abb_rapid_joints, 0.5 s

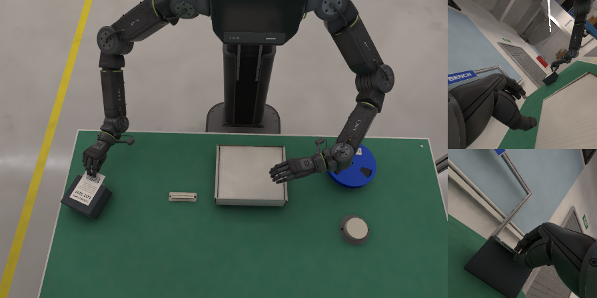R joints 1 61 -39 72 -85 -47 160, 504 -543 81, 78 -25 -57, 53 -21 82, 0, tips 13 33 104, 20 45 105, 5 46 105, -8 34 54, -18 33 49. L joints 30 43 -44 89 -52 45 97, 512 95 168, 18 -64 -75, -20 72 -67, 47, tips 13 -10 105, 18 -69 106, 4 -69 105, -11 -70 102, -23 -71 92. Torso joints 826. Base. Camera 891 -56 1194, -41 -3 -91, -4 100 -1
T_ROB_R: MoveAbsJ [1.2,60.9,-38.6,72.1,-84.7,-46.8,160.3], vmax, fine, tool0;
T_ROB_R: g_MoveTo 0.0;
T_ROB_R: Set_thumb [13.3,33.1,104.1];
T_ROB_R: Set_index [20.1,45.4,105.3];
T_ROB_R: Set_middle [5.4,46.0,105.0];
T_ROB_R: Set_ring [-8.2,33.8,53.9];
T_ROB_R: Set_little [-18.0,32.8,48.8];
T_ROB_L: MoveAbsJ [30.0,42.9,-43.5,89.1,-52.2,44.9,96.9], vmax, fine, tool0;
T_ROB_L: g_MoveTo 46.7;
T_ROB_L: Set_thumb [12.7,-9.5,104.8];
T_ROB_L: Set_index [18.0,-68.7,105.6];
T_ROB_L: Set_middle [3.6,-68.8,105.5];
T_ROB_L: Set_ring [-10.6,-69.6,102.4];
T_ROB_L: Set_little [-22.8,-71.3,91.6];
Set_torso [826.4];
Set_base [0.0,0.0,0.0];

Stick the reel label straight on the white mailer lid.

T_ROB_R: MoveAbsJ [-1.0,64.5,-37.5,77.5,-80.1,-47.2,157.1], vmax, fine, tool0;
T_ROB_R: Set_thumb [13.0,39.6,101.7];
T_ROB_R: Set_index [19.3,42.4,104.2];
T_ROB_R: Set_middle [5.1,41.5,103.2];
T_ROB_R: Set_ring [-8.2,33.7,50.5];
T_ROB_R: Set_little [-17.4,32.8,45.6];
T_ROB_L: MoveAbsJ [29.9,43.1,-43.5,89.4,-52.2,44.7,97.0], vmax, fine, tool0;
T_ROB_L: g_MoveTo 47.4;
T_ROB_L: Set_thumb [12.0,-9.3,104.7];
T_ROB_L: Set_index [18.0,-68.9,105.6];
T_ROB_L: Set_middle [3.6,-68.2,105.4];
T_ROB_L: Set_ring [-10.6,-69.5,102.4];
Set_base [0.1,0.0,0.0];
